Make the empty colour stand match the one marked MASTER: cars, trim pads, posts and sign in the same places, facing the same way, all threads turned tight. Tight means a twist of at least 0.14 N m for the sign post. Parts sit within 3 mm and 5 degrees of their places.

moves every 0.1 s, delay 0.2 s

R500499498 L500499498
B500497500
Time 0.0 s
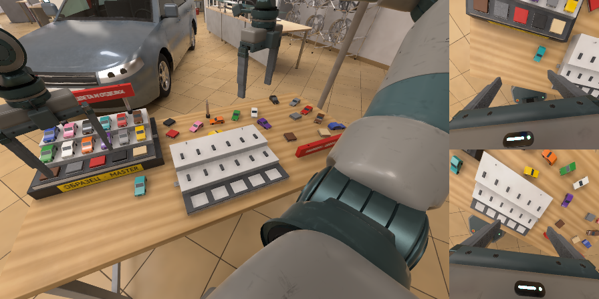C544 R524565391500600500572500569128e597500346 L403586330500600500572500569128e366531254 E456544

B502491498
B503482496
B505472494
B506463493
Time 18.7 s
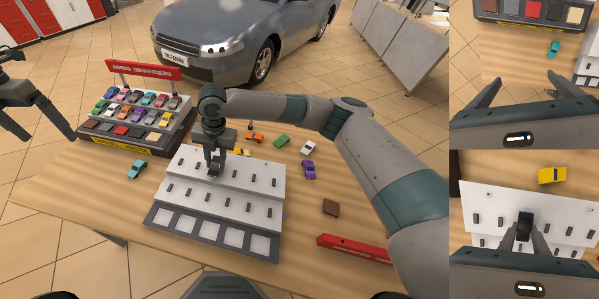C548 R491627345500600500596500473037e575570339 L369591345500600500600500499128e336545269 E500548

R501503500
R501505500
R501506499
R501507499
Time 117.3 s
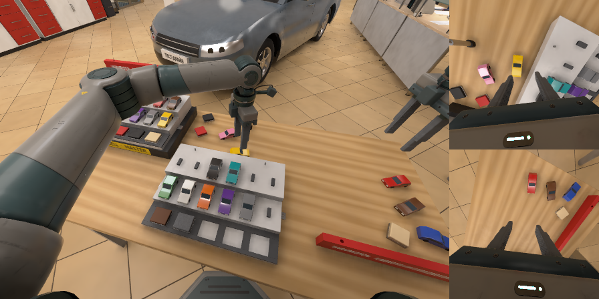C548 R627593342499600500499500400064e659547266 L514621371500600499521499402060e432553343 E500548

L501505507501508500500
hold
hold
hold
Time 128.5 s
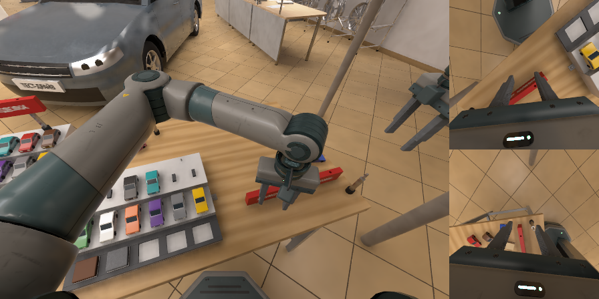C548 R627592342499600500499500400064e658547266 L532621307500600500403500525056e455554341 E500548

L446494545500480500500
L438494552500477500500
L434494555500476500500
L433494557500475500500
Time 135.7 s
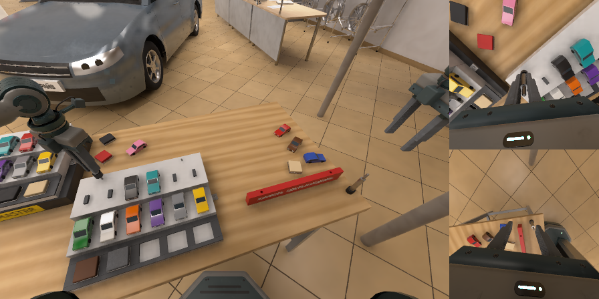C548 R628592342499600500499500400064e659547266 L390618336500600500596500473015e336551270 E500548

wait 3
L502500499
L502502499
L502505499
L501506499
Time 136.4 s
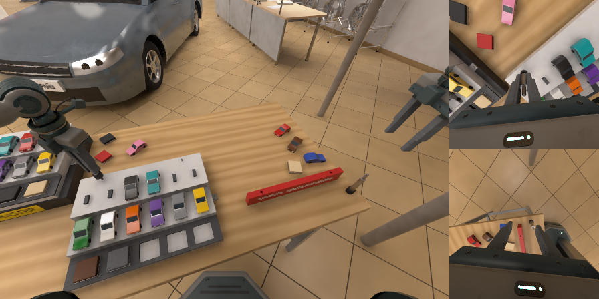C548 R628592342499600500499500400064e659547266 L390618336500600500596500473015e335551270 E500548

L500507499
L500506499
L500505499
hold
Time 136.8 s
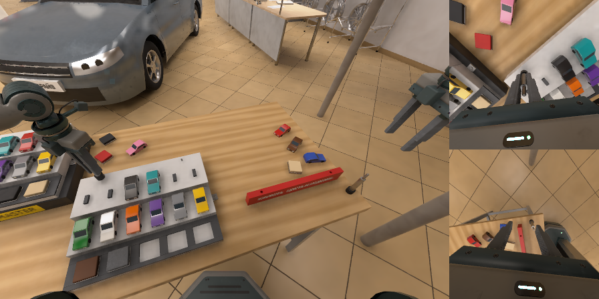C548 R628592342499600500499500400064e659547266 L390621336500600499596500473015e336552271 E500548

hold
hold
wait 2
L500500499500520500500
L500500499500541500500
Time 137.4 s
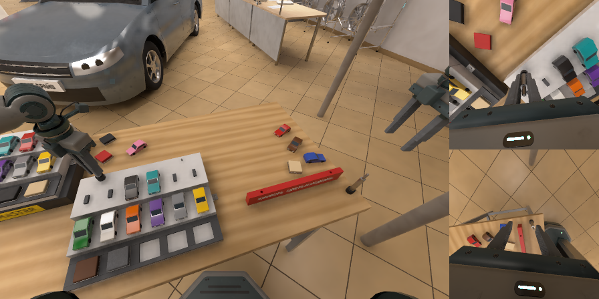C548 R628592342499600500499500400064e659547266 L390622336500600500596500473015e336552271 E500548

L500500499500558500500
L500500499500565500500
L500500499500568500500e500498502
L500500500500568500500
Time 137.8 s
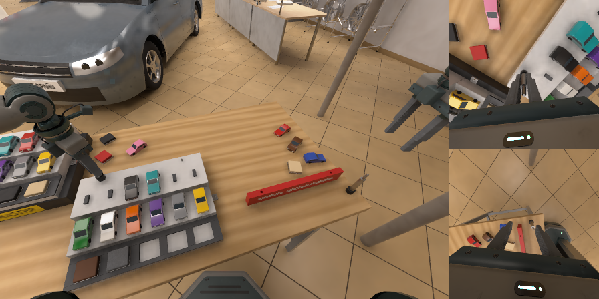C548 R628592342499600500499500400064e659547266 L390622336500600500582500443015e336553271 E500548

L500500500500569500500
L500500500500568500500
L500500500500569500500
L500500500500569500500
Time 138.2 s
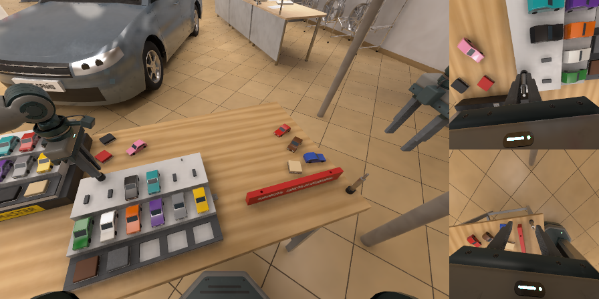C548 R628592342499600500499500400064e659547266 L390622336500600500522500402015e336552271 E500548

L500500500500569500500
L500500500500568500500e500498502
L500500500500568500500
L500500500500568500500
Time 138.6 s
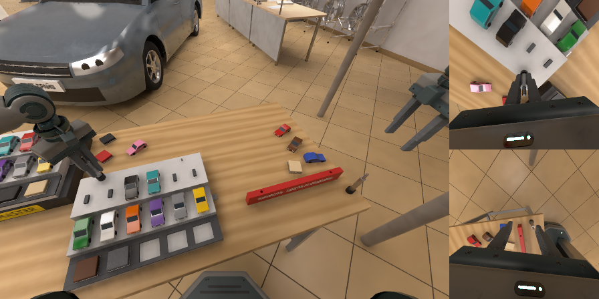C548 R628592342499600500499500400064e659547267 L390622336500600500450500414015e336553271 E500548

L500500500500569500500
L500500500500569500500
L500500501500569500500
L500500501500565500500e501498504
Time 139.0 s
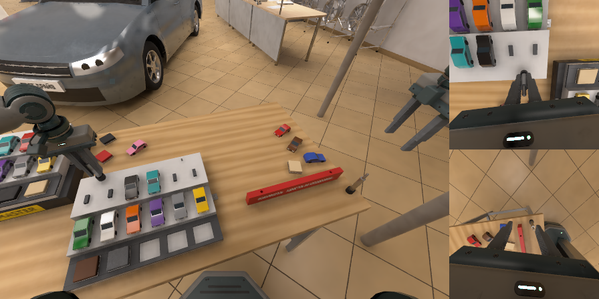C548 R628592342499600500499500400064e659547267 L390622336500600500404500471015e335552271 E500548

L500500501500548500500
L501500501500528500523
hold
hold
